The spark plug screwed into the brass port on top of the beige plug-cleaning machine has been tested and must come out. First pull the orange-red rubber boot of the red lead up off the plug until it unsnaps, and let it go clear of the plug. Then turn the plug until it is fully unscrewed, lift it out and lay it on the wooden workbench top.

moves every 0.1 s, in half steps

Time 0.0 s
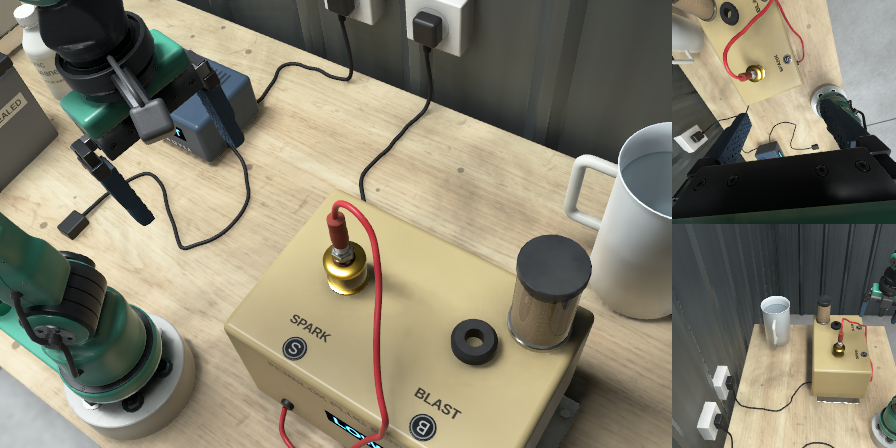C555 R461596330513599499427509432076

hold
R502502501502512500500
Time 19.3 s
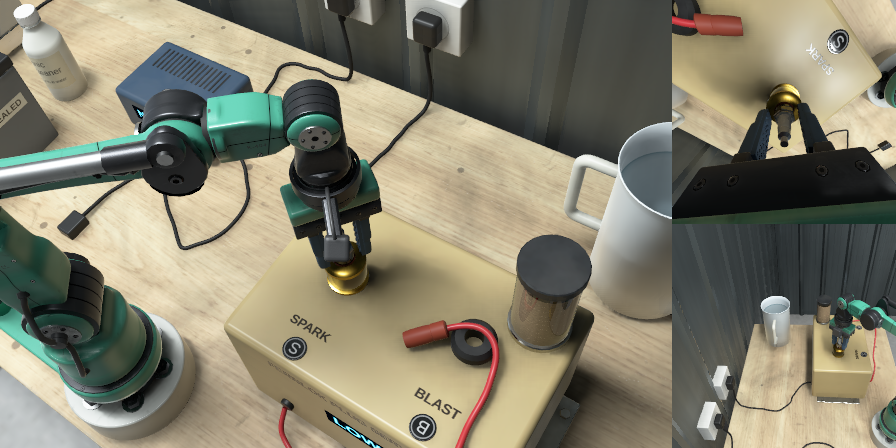C555 R484640339501600500402501480030

R500500500500612500500
R500500500502612500500
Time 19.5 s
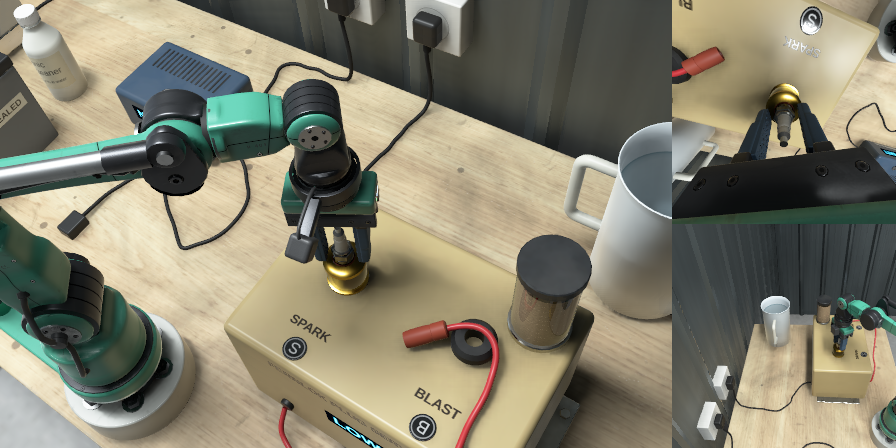C555 R484640339501600500402501522030

R500500500502612500500
R500500500500614502500
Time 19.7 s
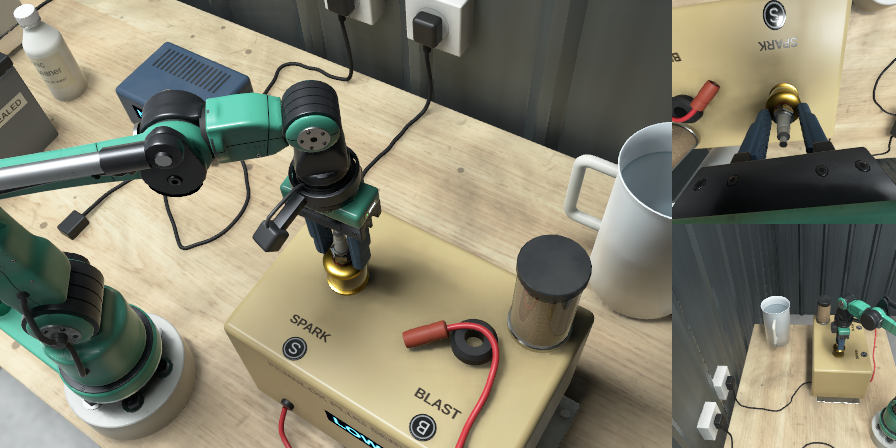C555 R484640339501600500420500560030

R500500500500610502500
R500500500500612500500
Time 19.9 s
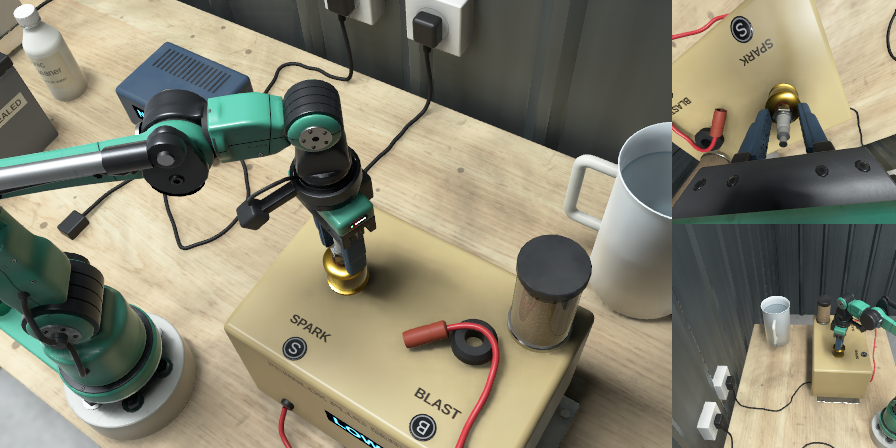C555 R484640339500600500451500587030

R500500500500612500500
R500500500502610500500
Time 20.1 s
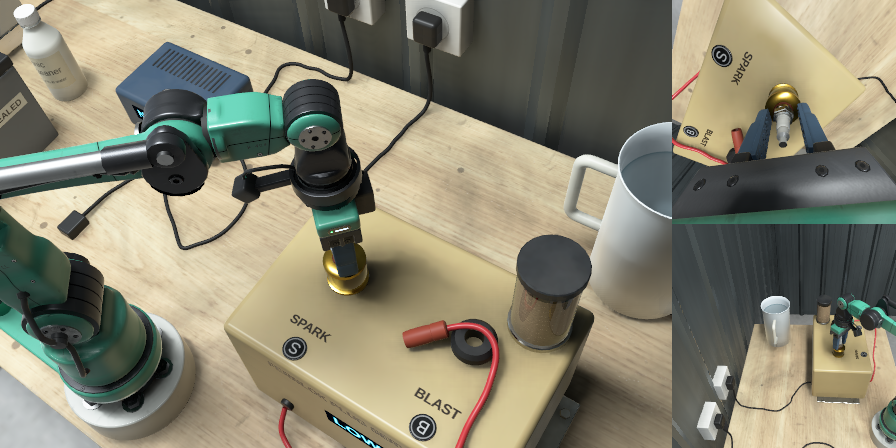C555 R484640339501600500491500600030

R500500500502610500500
R500500500500610502500
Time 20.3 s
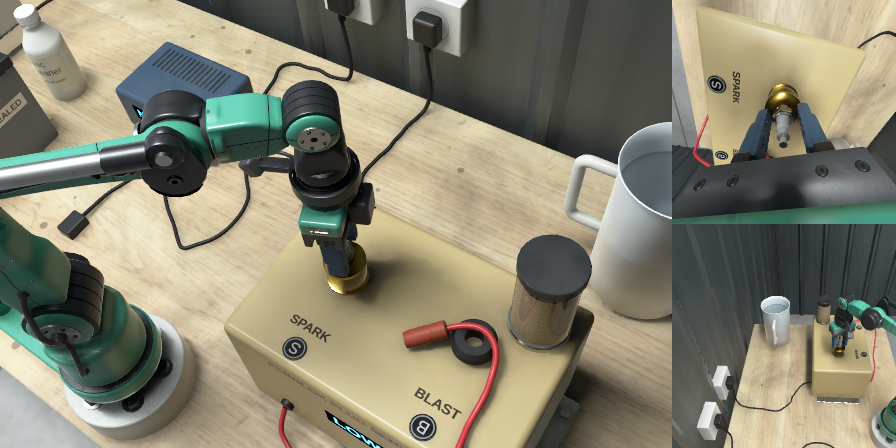C555 R484640339501600500531499595030

R500500500500612502500
R500500500500612500500
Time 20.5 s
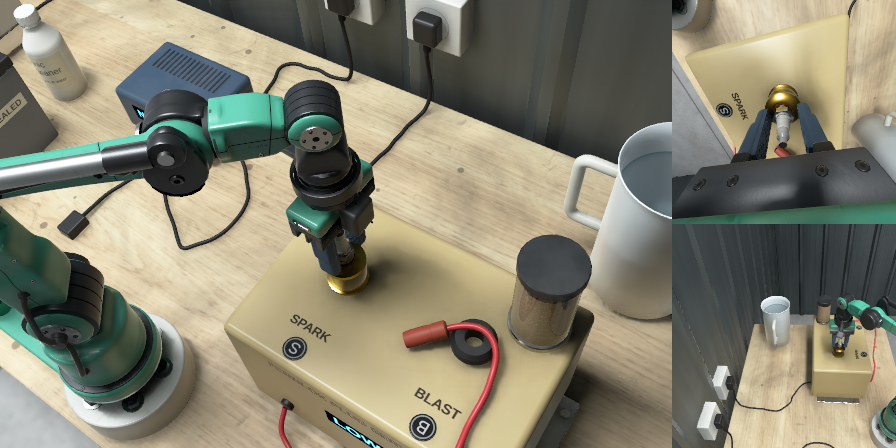C555 R484640339500600500568500573030

R500500500500610500500
R500500500500610500500
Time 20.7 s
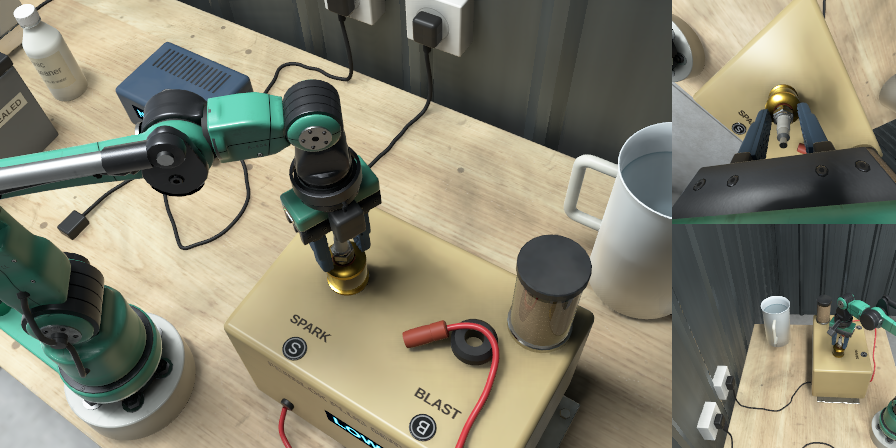C555 R484640339500600500592500540030

R500500500500610500500
R500500500502612500500
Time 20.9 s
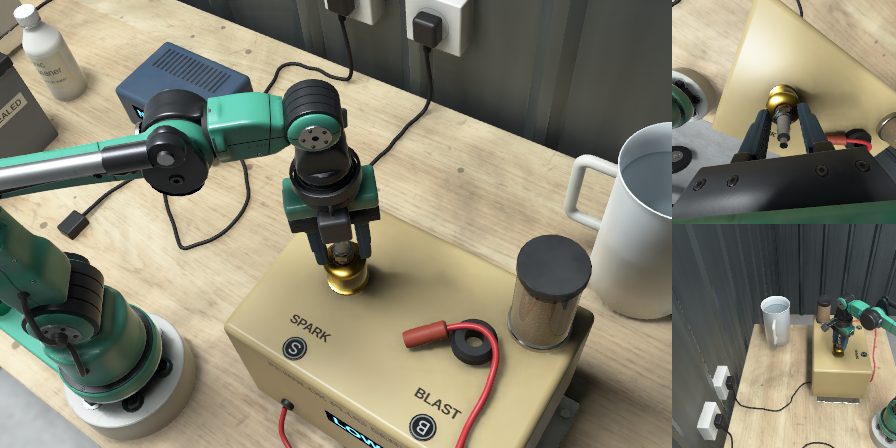C555 R484640339501600500600499500030

R500500500502610500500
R500500500500604500471
